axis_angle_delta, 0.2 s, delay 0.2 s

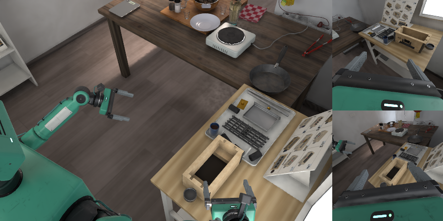R 392 -437 427, 78 49 -40, 53 -85 -1, 110. L 595 102 271, 46 -78 -42, -89 -41 -22, 110. Base. Camera 24 -505 1242, 51 36 -78, 51 -86 -6

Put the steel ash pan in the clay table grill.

right position: 0.0 0.0 0.0; rotation: -0.82 -0.54 -0.19 0.1
left position: 0.0 0.0 0.0; rotation: -0.71 -0.70 -0.07 0.1
base: 1.9 7.3 -8.9
